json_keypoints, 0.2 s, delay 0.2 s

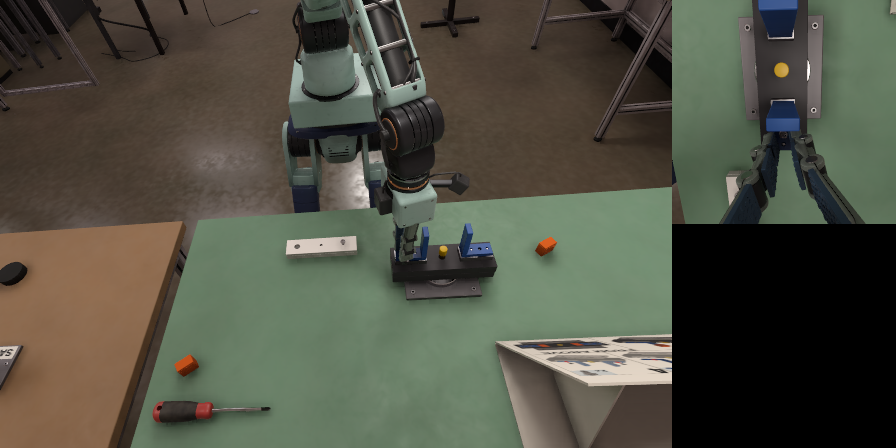R 500 137 105, 0 0 -100, 97 24 0, 15. Base. Camera 925 68 705, -63 -8 -77, 0 99 -10
{"arm": {"points": [499.9, 137.1, 224.6, 482.8, 132.9, 104.5, 517.1, 141.3, 104.6]}, "base": [0.0, 0.0, 0.000]}

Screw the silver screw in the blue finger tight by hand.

{"arm": {"points": [501.6, 137.7, 221.6, 493.4, 132.4, 101.5, 511.3, 143.5, 101.7]}, "base": [-0.1, 0.0, 0.000]}
